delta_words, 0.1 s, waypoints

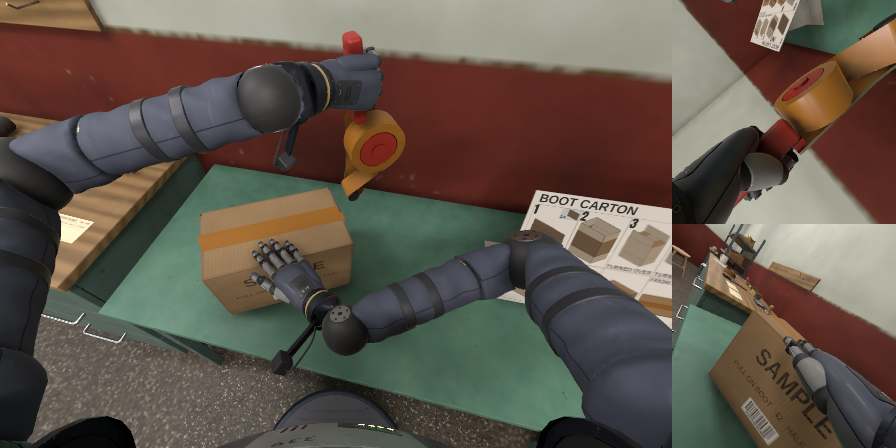R -113 554 252, -28 90 33, -59 -43 68, 29, tips 56 104 74, 27 143 97, 4 153 102, -18 145 97, -40 123 85. L 35 209 492, 7 8 99, -98 -18 8, 0, tips 39 -68 104, 21 -42 80, 6 -30 81, -8 -26 75, -18 -28 73. Base. Head 0 52. Camera 1462, 0 79 62, 100 0 0

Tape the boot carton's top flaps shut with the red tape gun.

R right 2 down 9 near 2 tipnear 2 tipright 1 close 15t499500500i501494507m502489509r501495506l500500500 L right 36 up 7 away 6 tipnear 2 tipleft 4t498493495i500501497r499501498l503500496 B500500500 E500499
